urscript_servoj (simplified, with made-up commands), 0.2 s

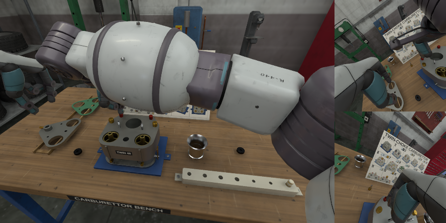R joints 131 18 -86 98 59 -99 95, 783 82 979, 1 0 -100, 95 -32 1, 0, tips 30 54 100, 26 58 153, 8 54 93. L joints 128 65 -72 120 72 -85 52, 701 279 1045, 0 1 -100, -100 3 0, 23, tips 21 -28 154, 23 -88 155, 8 -54 93. Torso joints 302. Camera 385 -147 1284, 80 14 -59, 17 -99 -1
right: servoj([2.2847, 0.3203, -1.5022, 1.7159, 1.0271, -1.7337, 1.6501])
right: rq_move(255)
right: set_thumb([0.030, 0.054, 0.100])
right: set_index([0.026, 0.058, 0.153])
right: set_middle([0.008, 0.054, 0.093])
left: servoj([2.2269, 1.1390, -1.2525, 2.0900, 1.2495, -1.4824, 0.8989])
left: rq_move(206)
left: set_thumb([0.021, -0.028, 0.154])
left: set_index([0.023, -0.088, 0.155])
left: set_middle([0.008, -0.054, 0.093])
set_torso([0.302])

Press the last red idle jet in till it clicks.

right: servoj([2.2717, 0.3206, -1.5113, 1.7126, 1.0213, -1.7247, 1.6488])
right: set_thumb([0.030, 0.055, 0.100])
right: set_index([0.026, 0.060, 0.154])
left: servoj([2.2250, 1.1367, -1.2539, 2.0839, 1.2487, -1.4799, 0.8959])
left: rq_move(205)
left: set_index([0.022, -0.088, 0.155])
